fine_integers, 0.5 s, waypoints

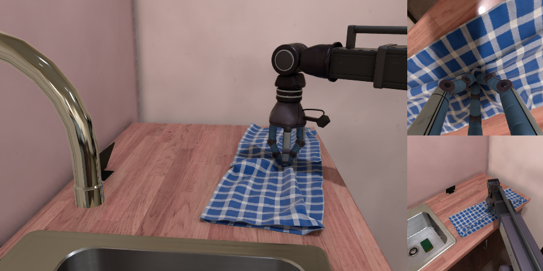R 148 -581 19, 0 0 -100, 93 -37 0, 3, tips 0 -9 148, 9 6 147, -7 5 148. Camera 896 -37 369, -63 -71 -30, -75 66 -1
14829,-58124,1906,25998,17546,20,275,0,-888,14819,895,563,14728,-738,457,14829

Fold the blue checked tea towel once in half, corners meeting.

14814,-58143,5606,26021,17510,22,0,0,357,14204,-255,-216,13990,689,-385,14000
